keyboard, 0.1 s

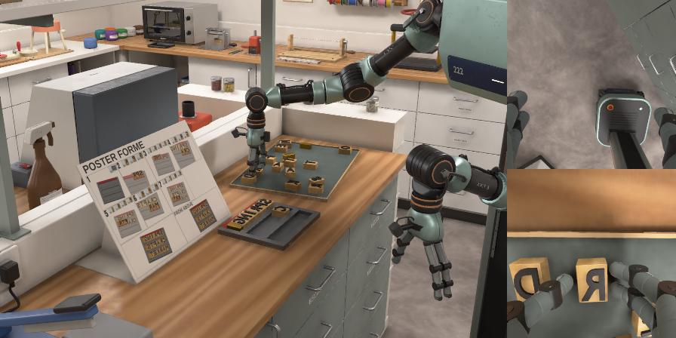R 8 732 1901, 0 100 -1, 31 1 95, 37, tips 0 -28 146, 12 27 147, -12 27 147. L 337 653 1108, 0 100 0, -41 0 91, 126, tips 0 75 145, 12 -74 147, -12 -74 147. Base. Camera 760, 0 36 93, 100 0 0

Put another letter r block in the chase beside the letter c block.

R> x1 thumb 0 3 0 index 0 -3 0 middle 0 -3 0
